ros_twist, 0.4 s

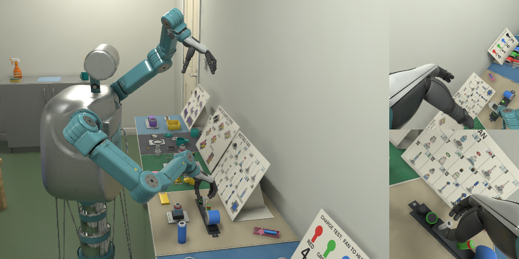R 506 4 72, 0 0 -100, 96 27 0, 32, tips 15 23 124, 24 70 125, 6 70 125. L 465 7 636, 0 0 -100, -100 0 0, 96, tips 15 12 123, 21 -106 124, 4 -106 125. Base. Camera 440 -1494 920, 1 94 -34, 100 0 2

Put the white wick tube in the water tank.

right_twist: {linear: {x: 0.002, y: 0.000, z: -0.028}, angular: {x: 0.00, y: 0.00, z: 0.00}}
right_gripper: {position: 0.029}
right_thumb: {thumb_x: 0.002, thumb_y: 0.006, thumb_z: 0.003}
right_index: {index_x: 0.003, index_y: -0.004, index_z: 0.000}
right_middle: {middle_x: -0.001, middle_y: -0.007, middle_z: 0.000}
left_twist: {linear: {x: 0.000, y: 0.000, z: 0.000}, angular: {x: 0.00, y: 0.00, z: 0.00}}
left_gripper: {position: 0.096}
left_thumb: {thumb_x: 0.000, thumb_y: 0.000, thumb_z: 0.000}
left_index: {index_x: 0.000, index_y: 0.000, index_z: 0.000}
left_middle: {middle_x: 0.000, middle_y: 0.000, middle_z: 0.000}
cmd_vel: {linear: {x: 0.000, y: 0.000}, angular: {z: 0.000}}
